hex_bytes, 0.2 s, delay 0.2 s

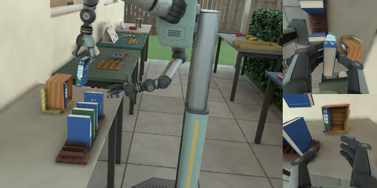R -144 573 1512, -96 25 -10, -10 1 100, 55, tips 0 -37 145, 23 36 147, 0 36 147, -23 36 147. L -270 364 1386, -10 100 -1, -98 -10 16, 22, tips 0 20 144, 23 -20 146, 0 -20 146, -23 -20 146. Base. Camera 682, 2 35 94, 100 -6 0

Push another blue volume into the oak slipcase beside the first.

8008047FC8008008008EC8008008008008008008008008008008008006F17DA8D97E67EB435F11800800800800800800800800800800800800800800800
